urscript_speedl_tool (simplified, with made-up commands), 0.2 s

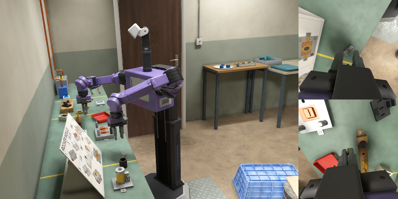R -472 631 1731, 0 100 0, -96 0 -27, 6. L -201 651 1360, 0 100 -1, 90 0 44, 28. Base. Camera 755, -1 31 95, 100 4 0

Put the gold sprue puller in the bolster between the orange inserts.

right: speedl(in_tool([0.182, -0.126, -0.012, 0.00, 0.00, 0.00]), a=5)
right: rq_move(255)
left: speedl(in_tool([0.000, 0.000, 0.000, 0.00, 0.00, 0.00]), a=5)
left: rq_move(180)
set_base([0.000, 0.000, 0.00])
